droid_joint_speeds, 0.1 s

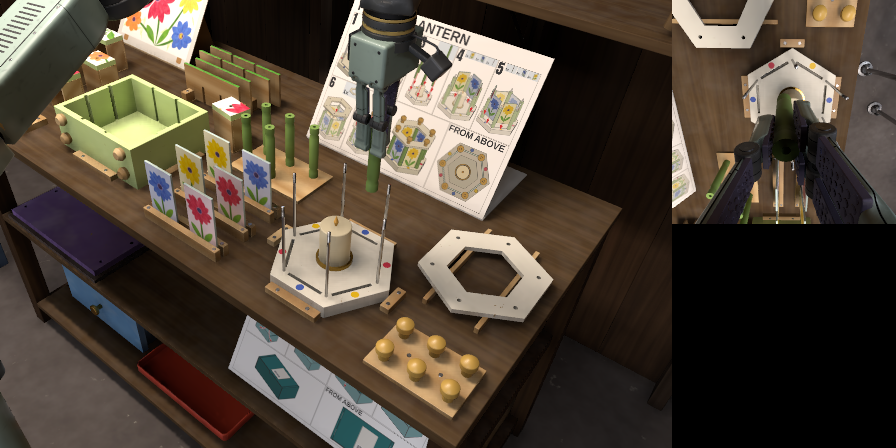R joints 5 114 83 85 67 99 20, 563 -420 265, 0 0 -100, -92 40 0, 15. Torso joints 619. Camera -140 -526 701, 75 17 -64, 25 -97 4

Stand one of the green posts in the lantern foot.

[0.17, -0.05, 0.07, 0.03, 0.04, -0.08, -0.16, 1.00, 0.002]
